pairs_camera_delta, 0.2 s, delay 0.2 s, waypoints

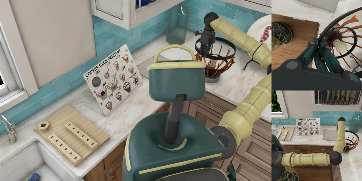R 442 -240 1602, 0 75 66, 74 -45 50, 6. Base. Camera 1143, 1 -75 -66

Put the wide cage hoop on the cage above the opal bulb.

position x=+8 y=+15 z=+12 rotation rx=+0.5 ry=+1.9 rz=+0.4 grip=-6 | base forward=+0 left=+0 turn_left=-0.1
